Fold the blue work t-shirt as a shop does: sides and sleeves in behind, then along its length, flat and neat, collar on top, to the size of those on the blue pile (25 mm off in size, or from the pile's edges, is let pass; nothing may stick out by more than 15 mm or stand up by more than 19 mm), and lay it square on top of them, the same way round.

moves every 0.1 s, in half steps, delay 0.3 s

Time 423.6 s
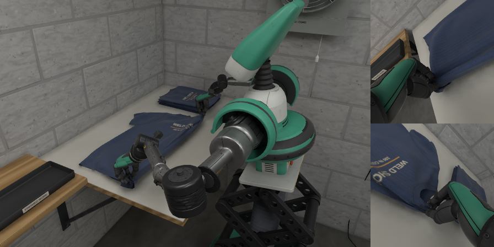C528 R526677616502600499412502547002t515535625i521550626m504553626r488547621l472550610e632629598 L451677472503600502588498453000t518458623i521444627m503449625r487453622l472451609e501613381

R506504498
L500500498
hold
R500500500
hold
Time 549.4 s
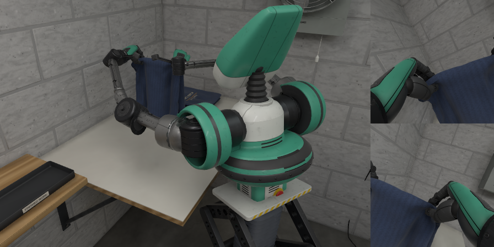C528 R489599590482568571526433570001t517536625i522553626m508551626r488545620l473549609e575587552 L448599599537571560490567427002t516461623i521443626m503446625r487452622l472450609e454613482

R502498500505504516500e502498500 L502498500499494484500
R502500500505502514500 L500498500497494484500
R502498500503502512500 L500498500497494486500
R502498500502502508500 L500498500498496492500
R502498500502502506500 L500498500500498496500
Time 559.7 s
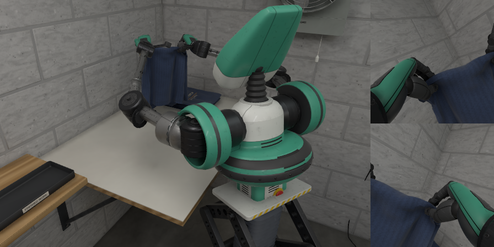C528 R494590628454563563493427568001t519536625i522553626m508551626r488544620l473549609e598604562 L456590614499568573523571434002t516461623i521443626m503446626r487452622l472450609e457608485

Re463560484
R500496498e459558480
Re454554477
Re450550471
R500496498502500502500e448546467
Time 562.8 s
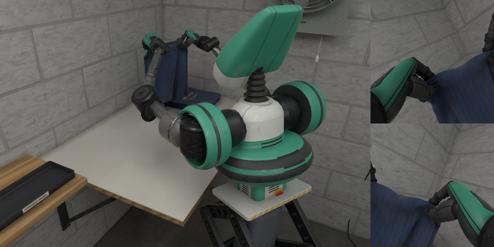C528 R496589643442562553480427565001t519536625i522553626m507551626r488544620l473549609e583625557 L462589621484569571536571439002t516461623i521443626m503446626r487452622l472450609e468606494

R506496528500488500500 L513496513500490500500
R506496526500490500500 L513496511500490500500
R505496520500492500500 L513496509500490500500e527482508
R505496516500494500500 L508496506500492502500e518480505
R503498512500496500500 L504496504e514486503
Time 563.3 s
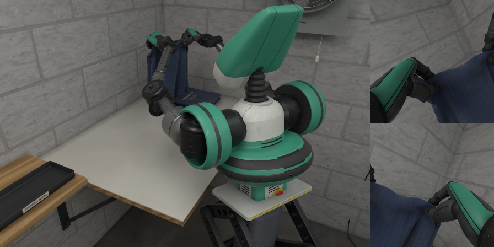C528 R497588651436562546473427562001t519536625i522553626m507551626r488544620l473549609e583617558 L465588626476569569543571444002t516461623i521443626m503446626r487452622l472450609e477603499

R500494506500496502500 L504496502500498500500e510488501
hold
hold
hold
hold
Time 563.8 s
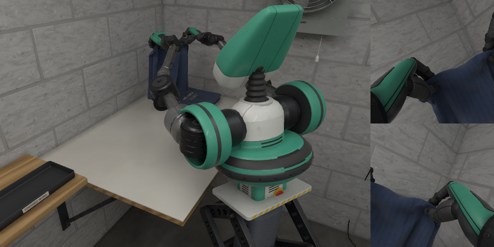C528 R498588655434562542470427561001t519536625i522553626m507550626r488544620l473549609e582611558 L467588627472569567545571446002t516461623i521443626m503446626r487452622l472450609e482598501

hold
R502498498
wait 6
Re488508497
Re480510493
R500498500
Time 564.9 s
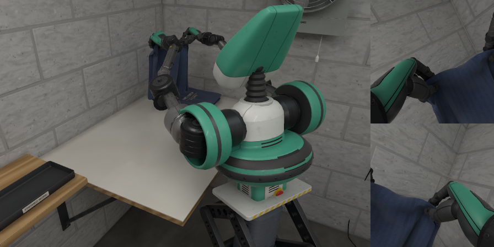C528 R498588655433562542470427561001t519536625i522553626m507550626r488544620l473549609e582611558 L467588627472569567545571446002t516461623i521443626m503446626r487452622l472450609e482598501

Re490502495
hold
R500500498
R500498498502500500500
hold
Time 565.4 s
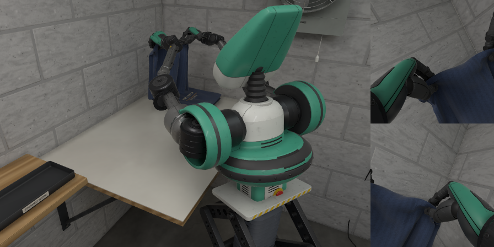C528 R498588655433562541470427561001t519536625i522553626m507550626r488544620l473549609e579613557 L467588627472569567545571446002t516461623i521443626m503446626r487452622l472450609e482598501

hold
hold
B500499501
B502494503
B506486507
B510478511
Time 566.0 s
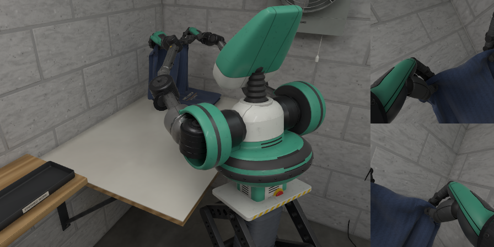C528 R498588655433562542470426560001t519536625i522553626m507550626r488544620l473549609e579613557 L467588627472569567545571446002t516461623i521443626m503446626r487452622l472450609e482599501

B513470514
B516462517
B520456521
B522450524
B524445527
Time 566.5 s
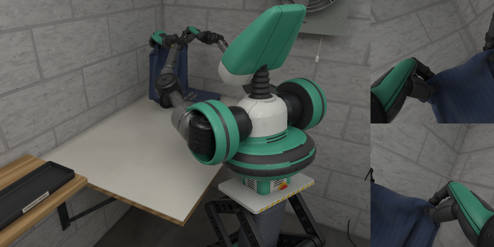C528 R497588662432562539468426559001t520536625i522553626m507550626r488544620l473549609e581614565 L467588633470569566547571448002t515461623i521443626m503446626r487452622l472450609e486599506

B526442529
B528439529
B529437530
B529436531
B529436531
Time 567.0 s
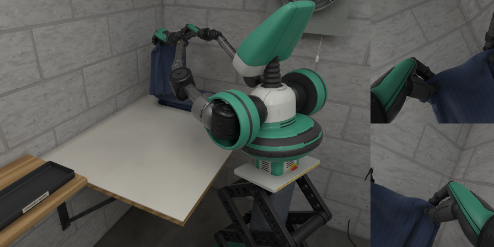C528 R495588680428562533462426556001t520536625i522553626m507550626r488543619l473549609e587613591 L468588649463569563552571453002t515461623i521443626m503446626r487452622l472450609e498599523

B528438530
B526441528
B524445526
Li498527487l500501500 B523450524
Lt505461478 B520456521
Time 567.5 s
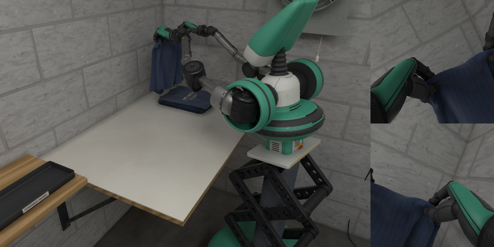C528 R490588703425562524456426551001t520536625i522553626m507550625r488543619l473549609e592613624 L467588668456569558557571459002t516461623i521443626m503446626r488452622l472450609e511599547

R498498496 Lr501504498 B500500500
hold
hold
hold
hold
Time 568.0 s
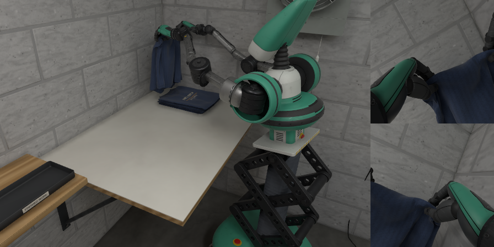C528 R488588713424561520454426549000t520536625i522553626m507550625r488543619l473549609e593614643 L467588678453569556559571461002t516461624i521443627m503445626r488454621l472451609e518599560

hold
L508496504
hold
hold
hold
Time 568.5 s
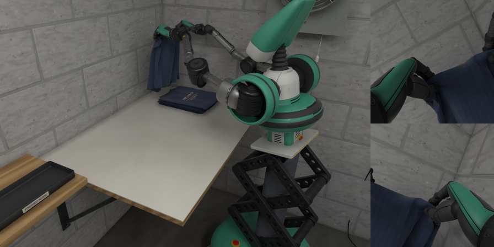C528 R487589712424562521454426550000t520536625i522553626m507550625r488543619l473549609e592614640 L466588677454569556559571461002t516461624i521443627m503445626r488455620l472451609e516599558

hold
hold
hold
hold
hold
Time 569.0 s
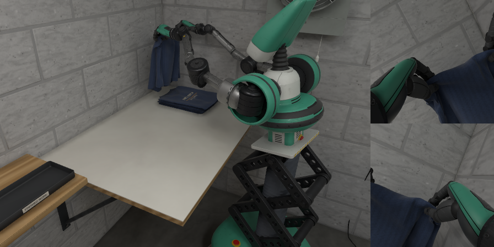C528 R487588711424562521454426549000t520536625i522553626m507550625r488543619l473549609e592613641 L465588676454569556559571462002t517461624i521443627m503445626r488455620l472451609e516599559

hold
hold
hold
hold
hold
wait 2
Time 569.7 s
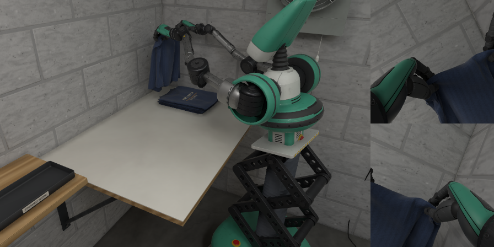C528 R487588711424562521454426549000t520536625i522553626m507550625r488543619l473549609e592613641 L465588676454569556559571462002t517461624i521443627m503446626r488456620l472451609e516599559

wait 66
B500500501
B503497511
B506492523
B507490528
B505493521
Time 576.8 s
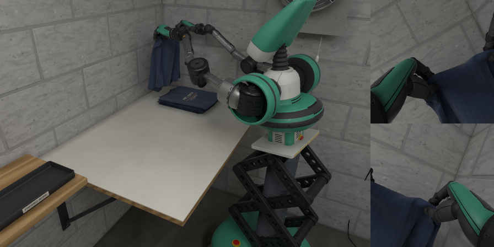C528 R486588711424562520453426549000t520536625i522553626m507550625r488543619l473549609e592613641 L465588675453569556559571462002t517461624i521443626m503446625r489456620l472451609e516598559

B504494509
B504486504
B506475506
B507473506
B505482503
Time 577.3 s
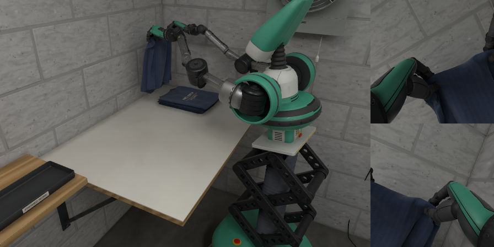C528 R474588707423562515450426546000t520536625i522553626m507550625r488543619l473549609e585614644 L455588670450569553562571466002t517461624i521443626m503446625r488456620l472451609e515599557

hold
hold
hold
hold
hold
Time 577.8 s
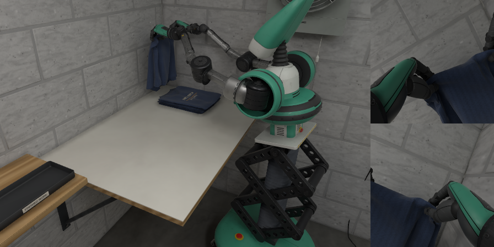C528 R477589715422562514450427545000t520536625i522553626m507550625r488543619l473549609e588614653 L459589678449569551562571467002t517461624i521443626m503446625r488456620l472451609e519599565

hold
hold
hold
hold
hold
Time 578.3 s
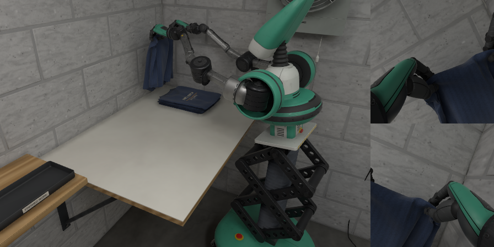C528 R477588714422562514450426545000t520536625i522553626m507550625r488543619l473549609e588614653 L458588677449569552562571467002t517461624i521443626m503446625r488456620l472451609e519599564

hold
hold
hold
hold
hold
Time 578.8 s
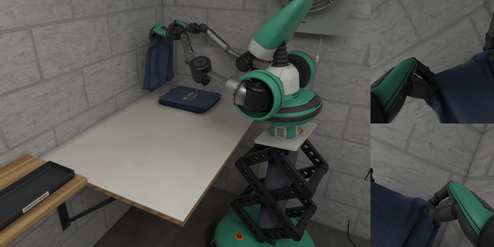C528 R476588713423562514450426545000t520536625i522553626m507550625r488543619l473549609e588613653 L458588677449569552562571467002t517461624i521443626m503446625r488456620l472451609e519599564

hold
hold
hold
hold
R502498500 L502498500
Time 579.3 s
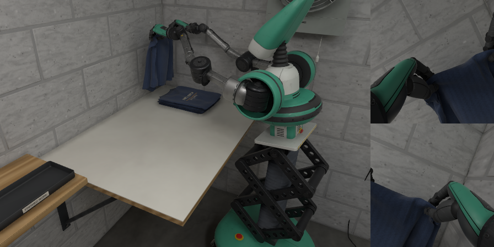C528 R476588713423562514450426545000t520536625i522553626m507550625r488543619l473549609e588613653 L458588676449569552562571467002t517461624i521443626m503446625r488456620l472451609e519599564

R504500502 L502498502
R506500506 L504500504e502490500
R506500508 L506500506
R509500509502502502500 L506498508500500502500
R511500509 L509498509
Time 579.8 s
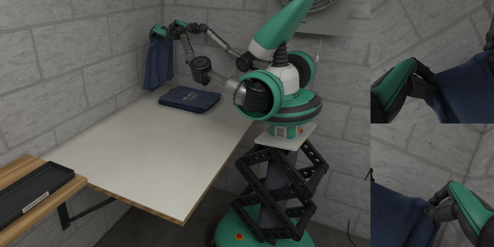C528 R477588714423562514449426545000t520536625i522553626m507550625r488543619l473549609e588614653 L458588677449569552562571467002t517461624i521443626m503446625r488456620l472451609e519598565

R513502511500502500500 L511500509500500502500e510494505
R513500513500502500500 L511500511e510490505
R513500513502502502500e506504506 L511500511502502502500e512490507
R511504515e506502504 L509502511e513494509
R513494513502502502500 L509494511502500502500e519490509
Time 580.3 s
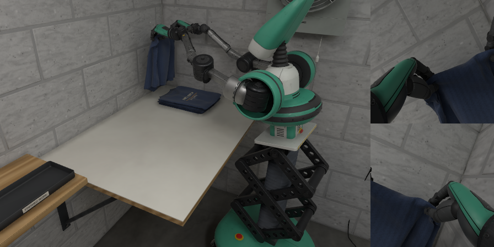C528 R479589717422561516451426545000t520536625i522553626m507550625r488543619l473549609e589615654 L460589679448568552561572467002t517461624i521443626m503446625r488456620l472451609e522597566

R513510513 L509504509500500502500e517498513
R511500513502502500500 L511498511
R511502513502502500500 L509500509500500502500
R509500509 L506500508
R508498507500502502500 L504498506
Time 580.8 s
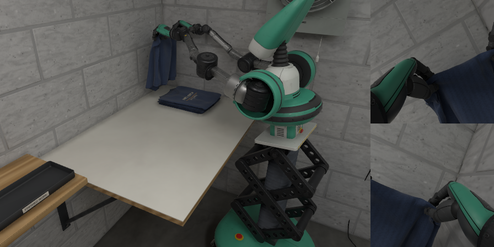C528 R482590721422560518452425545000t520536625i522553626m507550625r488543619l473549609e591616655 L462589683448567553560573467002t517461624i521443626m503446625r488456620l472451609e525594569

R506498504 L504498504
R504500502 L504498502
hold
hold
hold
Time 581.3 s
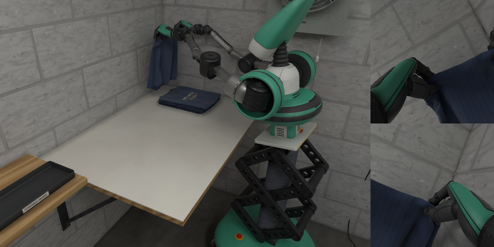C528 R484590723422560519453424545000t520536625i522553626m507550625r488543619l473549609e592616656 L464589685447566553559574467002t517461624i521443626m503446626r488456620l472451609e529594572

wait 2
R502498500 L502498500
hold
L502498500
hold
R500498500
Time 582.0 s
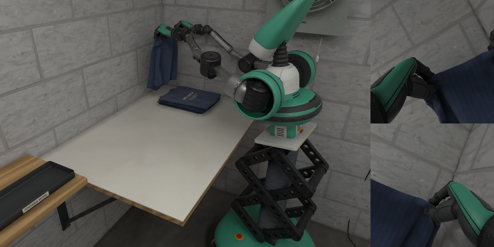C528 R484590724422560519453424545000t520536625i522553626m507550625r488543619l473549609e592616656 L464589685447566553559573467002t517461624i521443626m503446626r488456620l472451609e530594572

hold
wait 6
R504500498 L502502498
R506506496 L504506498
R508514496 L508512496
R512520493500500498500 L512518493
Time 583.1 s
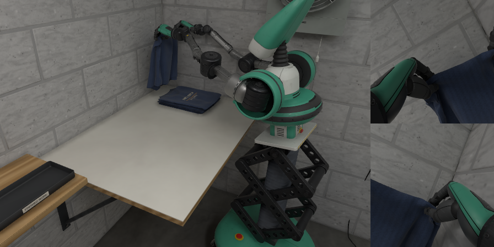C528 R484590724422560519453424545000t520536625i522553626m507550625r488543619l473549609e592616656 L464589685447566553559574467002t517461624i521443626m503446626r488456620l472451609e530594572

R515524491 L515526491e466500472
R519528489 L517530489500500498500e468498474
R521530489498498498500 L519532489498502498500e471510478
R521532489 L523532489498502498500e473522482
R521532487 L521532489498500498500
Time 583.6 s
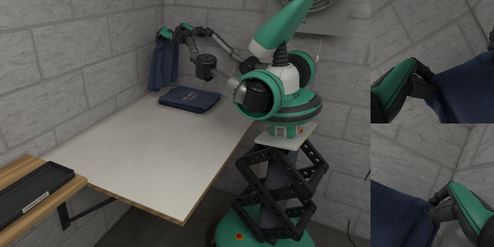C528 R487594722423560520453424545000t520536625i522553626m507550625r488543619l473549609e594623656 L466594684447566553559574467002t517461624i521443626m503446626r488456620l472451609e524596568

R521532487498500498500 L521530487
R523530487 L523532487498500498500
R525530486 L525530486498500496500
R525530486498498498500 L525530486
R523530487498498496500 L525530488498502498500
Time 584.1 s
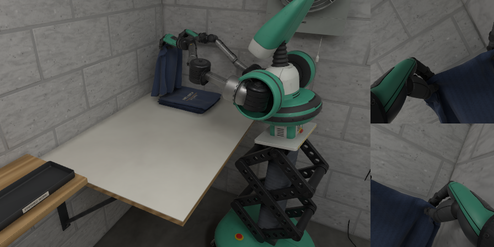C528 R492603719423561519452426546000t520536625i522553626m507550625r488543619l473549609e600634657 L472603681448567552560573466002t517461624i521443626m503446626r488456620l472451609e517600562

R523530487 L523530487
R525530484500500498500 L525530486498502496500
R527528484498500496500 L527528486
R527528484 L527526486498500498500e491504489
R527528484500500496500 L527528484496502498500
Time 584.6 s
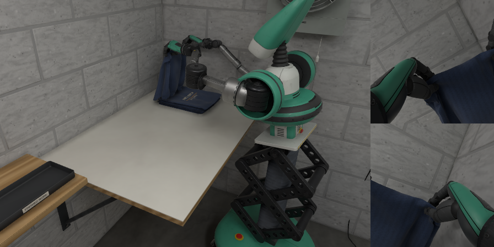C528 R499612716424563518450427547000t520536625i522553626m507550625r488543619l473549609e607643656 L479611677449569552561571465002t517461624i521443626m503446626r489456620l472451609e513604558

R527528484 L527528484
R527526484498498498500 L529526484498500498500
R527526484498498496500 L529526484498500496500
R529524484 L527524486
R527522486498500498500 L527524486498502498500
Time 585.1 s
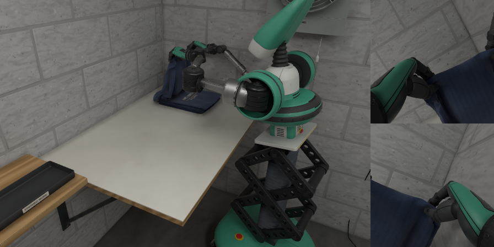C528 R506620712426565518449428548000t520536625i522552626m507550625r488543619l473549609e615651654 L486619673451571551562569462002t517461624i521443626m503446626r489456620l472451609e510607555

R523518489498500498500 L523520487496502498500
R519514489500500496500 L519516489
R513510491 L514510493e498498496
R508508496 L510506495
R504502498
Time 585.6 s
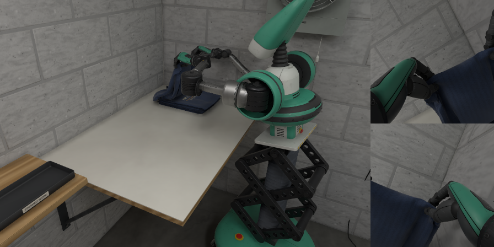C528 R514626708427567517447430549000t520536625i522552626m507550625r488543619l473549609e622657652 L493626670453573550563567461002t517461624i521443626m503446626r489456620l472451609e508610553

hold
hold
hold
hold
hold
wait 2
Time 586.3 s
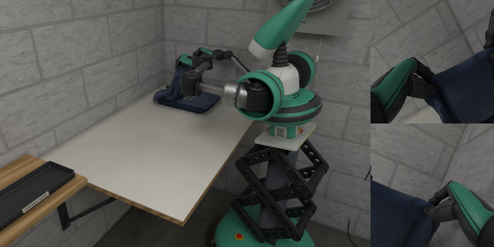C528 R516628707428568517446431548000t520536625i522552626m507550625r488543619l473549609e624658651 L495627669454573550563567460002t517461624i521443626m503446626r489456620l472451609e508610552

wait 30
Re485508487
Re470514474
R500498498e473512478 L500500498
Re487506489
hold
hold
hold
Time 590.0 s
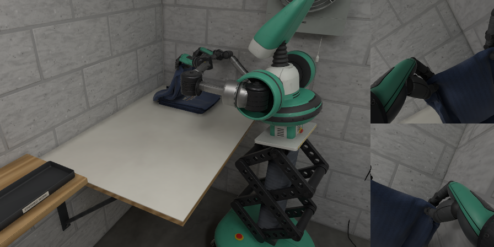C528 R516628707428568517446431548000t520536625i522552626m507550625r488543619l473549609e620660648 L495627668454573550563567460002t517461624i521443626m503446626r489456620l472451609e508610552

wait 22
R504502500 L504502498
R506504498 L506504498500500498500
R510508495498500498500 L510510495498500498500
R514512493 L514514493
R520518493500500496500 L519518491498502498500
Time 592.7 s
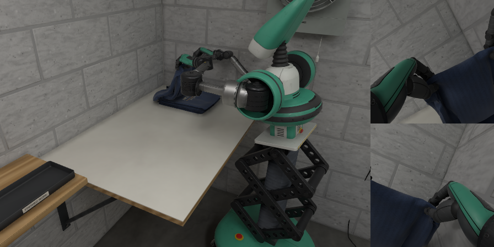C528 R516628707428568517446431548000t520536625i522552626m507550625r488543619l473549609e620661647 L496628668454573550563567460002t517461624i521443626m503446626r489456620l472451609e508610552

R523522491500500496500 L523522489498502496500
R525524488498500496500 L525524488496500496500
R525526488498500496500 L525526488496500498500
R527526488498500494500 L527528488496502498500
R527528488 L527530486496502496500e498506498
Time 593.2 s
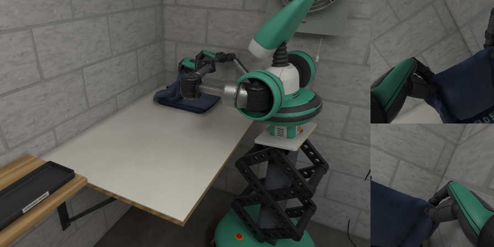C528 R521633705430570516445433549000t520536625i522552626m507550625r488543619l473549609e624663646 L500633666456575549564565458002t517461624i521443626m503446626r489456620l472451609e508612551

R527528486498498496500 L527528486496502496500
R527528486498498494500 L525526486496500496500
R527526488498500494500 L527528486496500496500
R527528488498500494500 L527530486496502496500
R527528488 L527530488496502496500
